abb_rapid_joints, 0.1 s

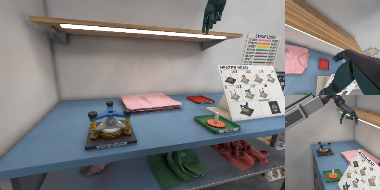R joints -4 118 110 -16 -84 25, 677 4 430, 0 0 -100, 91 -41 0, 93, tips 15 -10 122, 24 103 119, 6 105 123, -9 32 78, -19 32 71. Torso joints 715. Base. Camera 68 423 291, 95 -18 -26, -18 -98 2
MoveAbsJ [-3.9,117.8,110.1,-16.4,-84.4,24.6], vmax, fine, tool0;
g_MoveTo 93.1;
Set_thumb [15.0,-9.9,122.0];
Set_index [23.9,103.2,119.1];
Set_middle [6.1,105.1,122.9];
Set_ring [-8.8,31.7,78.2];
Set_little [-18.7,32.5,70.6];
Set_torso [714.8];
Set_base [0.0,0.0,0.0];

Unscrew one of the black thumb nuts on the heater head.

MoveAbsJ [-4.3,117.7,108.5,-17.0,-84.5,25.4], vmax, fine, tool0;
Set_thumb [14.9,-8.3,122.0];
Set_index [23.9,102.2,119.6];
Set_middle [6.2,103.6,122.9];
Set_ring [-9.0,31.6,78.3];
Set_little [-18.1,32.6,70.5];
Set_base [0.0,0.2,0.0];
